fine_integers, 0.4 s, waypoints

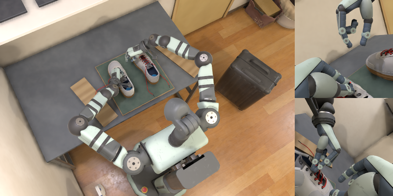R 602 -72 938, 4 30 -95, 27 91 30, 9, tips 13 24 105, 13 54 105, 5 37 62, -8 34 56. L 573 -5 882, 14 -52 -84, -94 19 -27, 0, tips 11 -36 106, 14 -43 105, 6 -37 57, -8 -35 51. Base. Camera -30 280 2260, 27 -23 -94, -51 -86 6
60226,-7159,93755,4365,30721,4877,851,1286,2439,10454,1314,5446,10524,533,3655,6247,-826,3353,5564,57283,-495,88226,17171,-22494,7666,0,1132,-3565,10552,1401,-4262,10529,556,-3682,5680,-841,-3499,5058,0,0,0

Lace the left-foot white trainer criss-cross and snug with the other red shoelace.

60222,-7170,93752,4361,30716,4886,873,1288,2374,10406,1282,5481,10525,528,3675,6207,-828,3352,5574,57178,-469,88462,17212,-22188,7824,0,1303,-4334,10256,1498,-3516,10251,555,-3678,5656,-839,-3501,5049,1,-3,0
